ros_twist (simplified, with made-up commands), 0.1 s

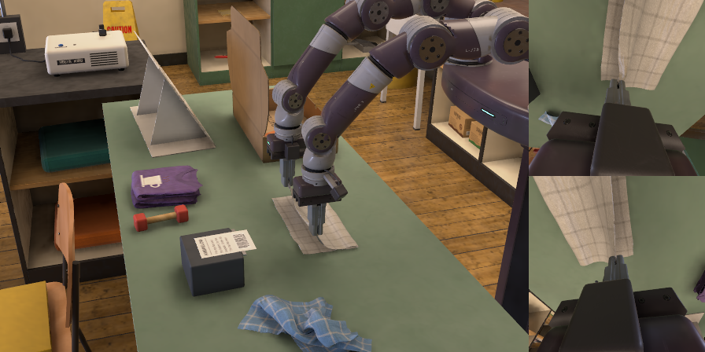R 568 -114 60, 1 0 -100, 100 0 1, 2. L 569 112 57, 1 1 -100, -100 0 -1, 2. Base. Camera 974 1241 815, -22 -86 -47, -97 25 -1

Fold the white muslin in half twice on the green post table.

right_twist: {linear: {x: 0.048, y: 0.003, z: -0.073}, angular: {x: 0.00, y: -0.05, z: 0.00}}
right_gripper: {position: 0.002}
left_twist: {linear: {x: 0.060, y: 0.006, z: -0.073}, angular: {x: 0.00, y: -0.05, z: 0.00}}
left_gripper: {position: 0.004}
cmd_vel: {linear: {x: 0.000, y: 0.000}, angular: {z: 0.00}}
